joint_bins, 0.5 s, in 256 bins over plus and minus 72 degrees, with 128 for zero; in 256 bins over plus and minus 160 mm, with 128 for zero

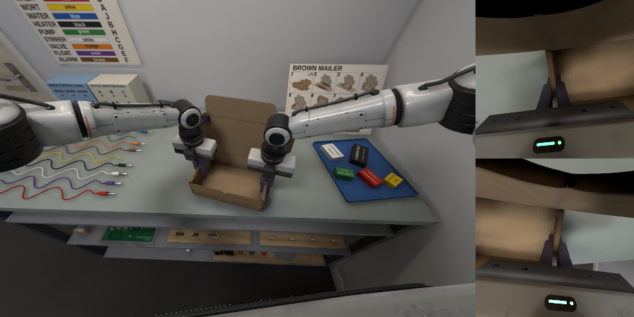R joints 98 30 -119 101 93 -64 91, 441 -136 18, 1 0 -100, -37 -93 0, 9. L joints 92 16 -111 74 97 -70 35, 529 83 21, 1 -1 -100, -37 -93 0, 9. Torso joints 399. Base. Head -6 48. Camera 145 -9 517, 67 -7 -74, -11 -99 0

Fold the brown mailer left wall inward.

128 128 128 129 128 128 129 1 131 129 129 131 129 126 129 1 129 128 128 128 128 128
